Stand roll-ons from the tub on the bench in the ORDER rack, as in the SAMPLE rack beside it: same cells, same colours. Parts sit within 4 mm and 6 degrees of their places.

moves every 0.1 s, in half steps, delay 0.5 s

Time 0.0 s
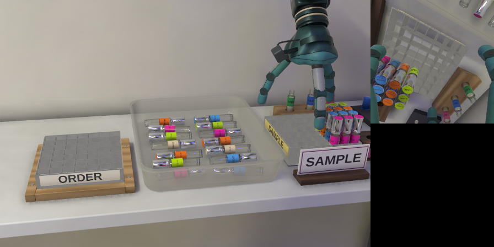C526 R562587456500600500489500599148t500416653i573542653m427542653e556505412

hold
R499498504502506499500t500506500i495497500m505497500
R499496513506516500500t500512500i490494500m510494500
R498494521510526499500t500511500i490494500m510494500
R499494525512532499500t500509500i491495500m509495500
R496492528514536498500t500506500i491495500m509495500
R495490526514538498500t500505500i491495500m509495500
R493490525513538501500t500505500i491495500m509495500
R491488526513538501500t500507500i491495500m509495500
R488486524513540501500t500508500i490494500m510494500
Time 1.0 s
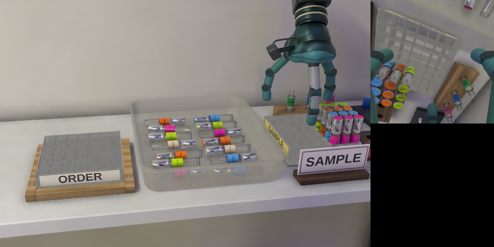C526 R562587459501600504502496600127t500428653i562536653m438536653e557505412

R486486523511540501500t500508500i490494500m510494500
R483488519511538501500t500508500i490494500m510494500
R481484520511538501500t500508500i490494500m510494500
R475484515511540501500t500508500i489494500m511494500
R470484513511540501500t500510500i489494500m511494500
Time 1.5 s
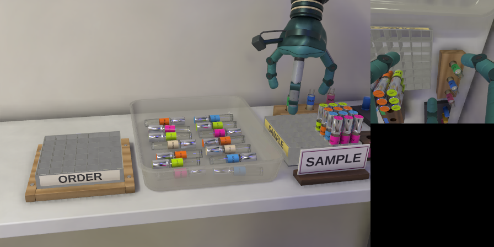C526 R560583467506599516538483591096t500439653i547527653m453527653e558509409

R463486509511538501500t500512500i489493500m511493500
R457484504511538501500t500512500i489493500m511493500
R452484499511538501500t500513499i490494499m510494499
R449484496510540499500t500513499i494497499m506497499
R445486489512540499500t500513500i496498500m504498500
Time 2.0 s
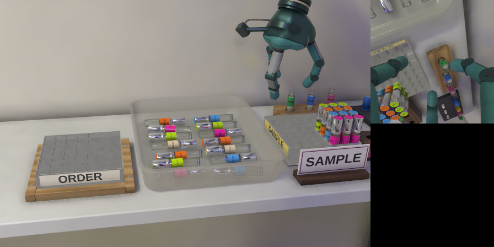C526 R555580471511597521564477573067t500451653i533519653m467519653e556512407

R444486485512538499500t500503500i498499500m502499500
R446490478514538498500t500507497i488493495m512493495
R448490477513538496500t500503500i499500500m501500500
R453492474513538496500t500505498i495497497m505497497
R458492477513538496500t500511496i488493493m512493493
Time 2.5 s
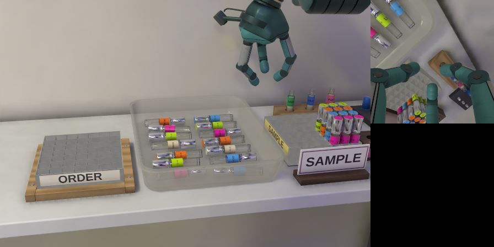C526 R542576471520595525586471541031t500473652i519511652m481511652e549521398

R464494477515538496500t500499501i503502501m497502501
R469496480515538496500t500501500i499500500m501500500
R476496480516536498500t500495503i510506505m490506505
R479496483516536498500
R482498487516536498500
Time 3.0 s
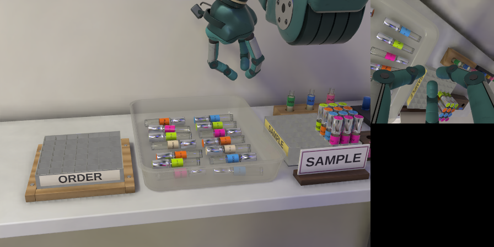C526 R530573465532591527594465507011t500482650i510506649m490506649e542528388

R485500490516538499500
R490502495517536501500
R491500498517534501500
R494502500515532502500
R494502502513528502500
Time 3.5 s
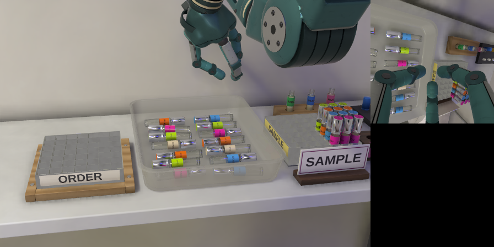C526 R524572461543586526589464472024t500479652i517510652m483510652e537532380

R496502501509518502500
R498500501504508501500
R500500500
hold
hold
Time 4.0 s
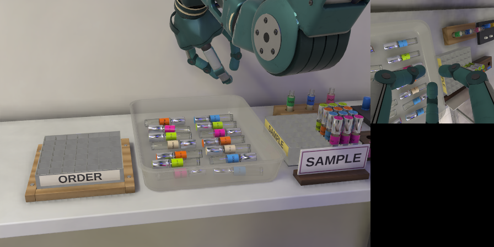C526 R522572460550583524576471442025t500479652i518510652m482510652e535533378

R498500501
R498500499 B500500498
R496500499 B500500495
R495500497 B500500492
R491500498500498500500 B500500489
R489500497 B500500487
R484500496500496500500 B500500485
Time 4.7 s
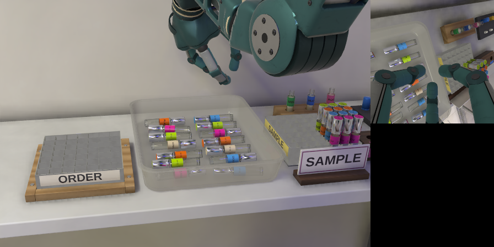C526 R521572460550583524574472439025t500479652i518510652m482510652e534532378

R478500496500494500500 B500500484
R473500493500494500500 B500500482
R469500492500494500500 B500500480
R467500493500494500500 B500500478
R464500491500492500500 B500500477
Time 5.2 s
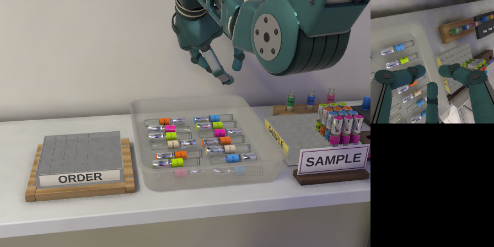C526 R524573461551583523573472437025t500479652i518510652m482510652e535532378

R462500492500492500500 B500500476
R458500491500492500500 B500500476
R455498490500490500500 B500500475
R453500488500490500500 B500500475
R455500488500490500500 B500500475
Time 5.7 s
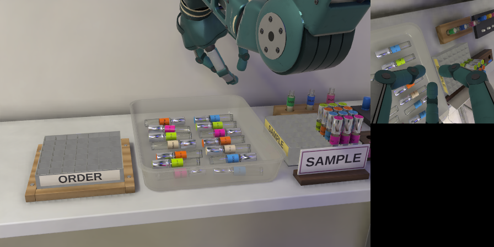C526 R526573461551583522572472436025t500479652i518510652m482510652e537532379

R454500490500490500500 B500500475
R454500490500490500500 B500500475
R454500490500490500500 B500500476
R455500488500490500500 B500500478
R455500488501492502500 B500500479
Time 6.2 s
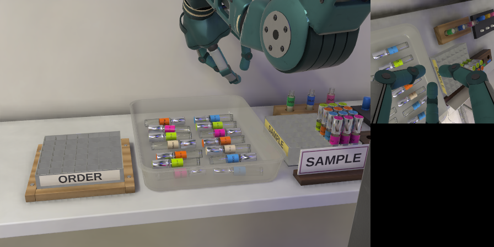C526 R527572461552583522572472436025t500479652i518510652m482510652e538532379

R457500489501492502500 B500500480
R458500491500492500500 B500500481
R462500492500492500500 B500500483
R465500493500492500500 B500500485
R469500492498492501500 B500500488
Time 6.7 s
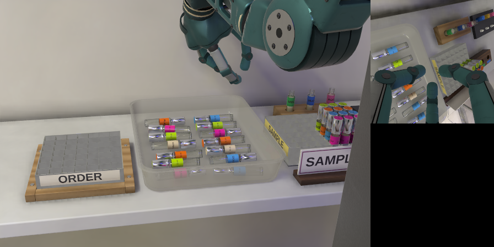C526 R527572461552583522572472436025t500479652i518510652m482510652e539531379

R471500492498494501500 B500500490
R476500494500496500500 B500500492
R478500496500496500500 B500500495
R484500496500496500500 B500500497
R488498495
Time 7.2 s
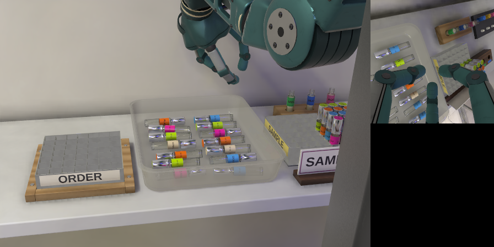C526 R526573461552583522572472437025t500479652i518510652m482510652e539531379

R490500495 B502500500
R491500490500498500500 B504500501
R495500489 B506500501
R496500487 B507500500
R498500484 B509500500
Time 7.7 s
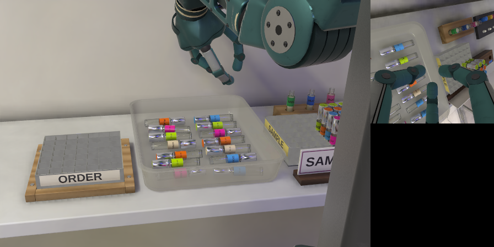C526 R523573461551583523573472438025t500479652i518510652m482510652e538531379

R496502478 B510500500
R495500476 B512500500
R493500475 B513500500
R492500473 B515500500
R494502471 B516500500
